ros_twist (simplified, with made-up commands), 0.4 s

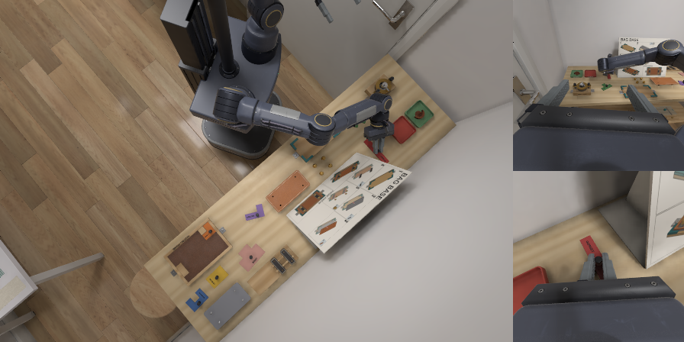R 702 -114 24, 44 -63 -64, -82 -58 0, 13. L 339 250 295, 79 -56 -23, -59 -81 -4, 110. Base. Camera 261 -495 1256, -3 10 -100, 94 33 1

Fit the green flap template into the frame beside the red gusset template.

right_twist: {linear: {x: 0.001, y: -0.002, z: 0.025}, angular: {x: 0.00, y: 0.00, z: 0.00}}
right_gripper: {position: 0.000}
left_twist: {linear: {x: 0.024, y: 0.001, z: -0.004}, angular: {x: 0.00, y: 0.00, z: 0.00}}
left_gripper: {position: 0.070}
cmd_vel: {linear: {x: 0.000, y: 0.000}, angular: {z: 0.000}}
